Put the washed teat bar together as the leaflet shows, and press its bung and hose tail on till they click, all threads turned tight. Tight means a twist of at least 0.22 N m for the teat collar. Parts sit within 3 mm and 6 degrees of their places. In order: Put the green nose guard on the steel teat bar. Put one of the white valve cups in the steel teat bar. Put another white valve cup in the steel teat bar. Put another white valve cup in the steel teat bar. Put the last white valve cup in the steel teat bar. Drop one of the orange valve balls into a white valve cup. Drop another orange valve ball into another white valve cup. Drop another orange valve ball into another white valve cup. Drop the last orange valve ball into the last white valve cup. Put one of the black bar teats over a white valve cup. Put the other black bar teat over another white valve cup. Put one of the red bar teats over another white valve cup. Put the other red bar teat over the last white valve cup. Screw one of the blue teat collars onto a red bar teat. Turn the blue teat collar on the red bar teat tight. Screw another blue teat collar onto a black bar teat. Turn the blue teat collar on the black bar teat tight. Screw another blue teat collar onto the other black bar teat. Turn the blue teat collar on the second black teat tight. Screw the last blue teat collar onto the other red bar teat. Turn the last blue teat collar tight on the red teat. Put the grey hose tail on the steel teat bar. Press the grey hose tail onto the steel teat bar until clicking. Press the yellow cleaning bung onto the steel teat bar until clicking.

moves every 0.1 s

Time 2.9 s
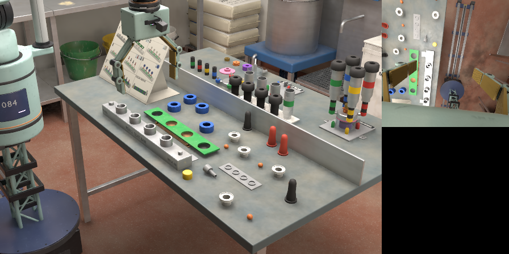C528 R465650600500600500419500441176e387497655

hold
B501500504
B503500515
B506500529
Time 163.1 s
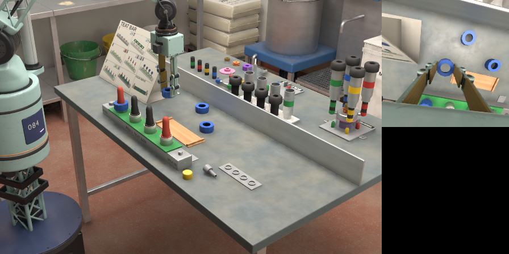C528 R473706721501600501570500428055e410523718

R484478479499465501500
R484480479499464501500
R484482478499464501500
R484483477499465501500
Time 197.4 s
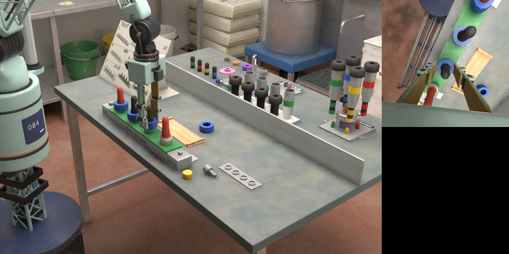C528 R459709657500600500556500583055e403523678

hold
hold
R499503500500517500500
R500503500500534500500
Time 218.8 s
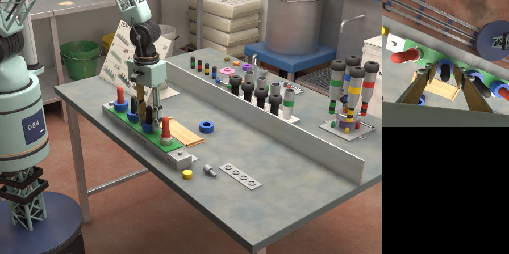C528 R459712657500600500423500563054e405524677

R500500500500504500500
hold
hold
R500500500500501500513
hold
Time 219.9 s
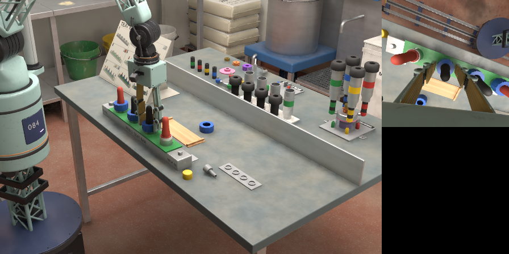C528 R459712657500600500425500566068e405524677

R500494500
R500485500500497500503
R501468500500489500500
R505454502500480500500
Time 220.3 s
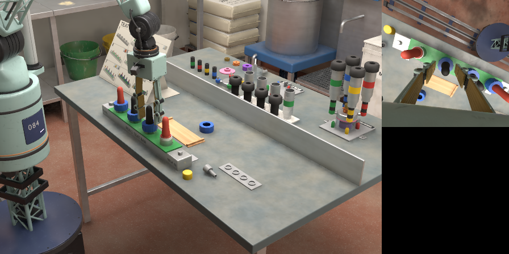C528 R459702657500600500418500557071e400520679

R513446506500471500500
R523449510500464501500
R535469516500460501500
R545489521500458501500
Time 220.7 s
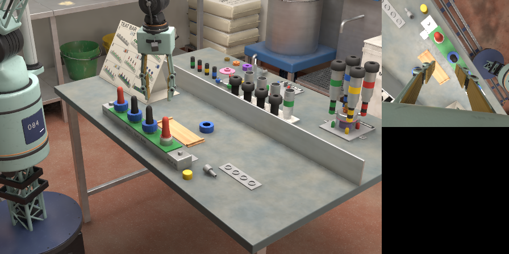C528 R470685663500600500400500507071e392513686

R552506523500455501500
R554512525501453500500
R556514526501452499500
R555516525501453498500
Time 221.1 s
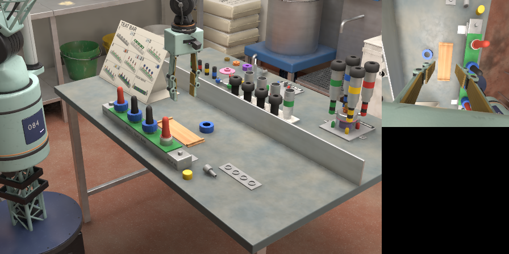C528 R493689673498600500419498441071e408523690

R553523524501454498500
R549534522501456498500
R537548517501461498500
R523557511501466497500
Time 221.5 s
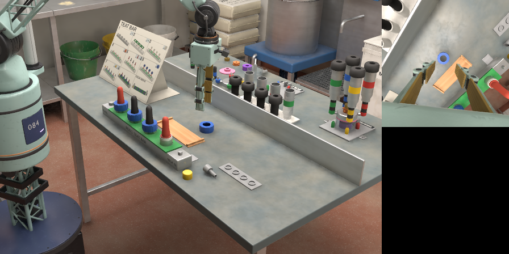C528 R511705682497600500469499405071e426538694

R511552505501477497500
R503538502500487497500
R500522501500494497500
R500512500
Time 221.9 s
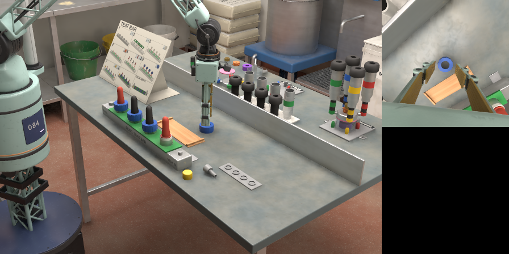C528 R513719683499600500487500401071e434548694

hold
R500502500
hold
hold
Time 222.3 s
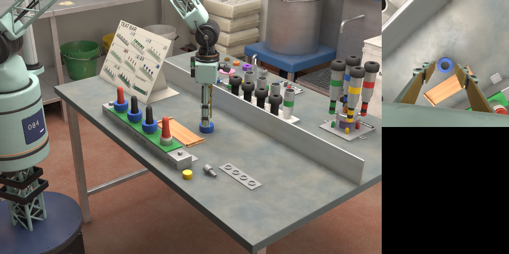C528 R513720682500600500486500401071e434548694

R500505500
R500509500
R500515501
R499516501
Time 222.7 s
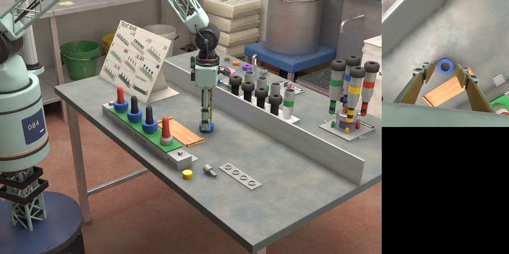C528 R513724683500600500486500401071e436550693

R500513500
R500507500
R500503500
hold
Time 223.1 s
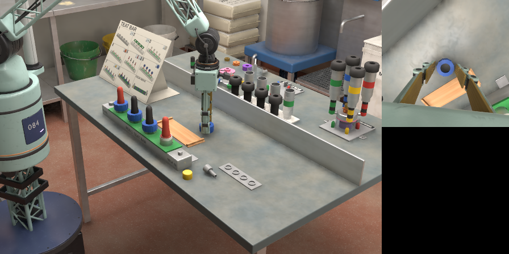C528 R513727683500600500486500401071e438552693

hold
R500499500500500500481
hold
R500500500
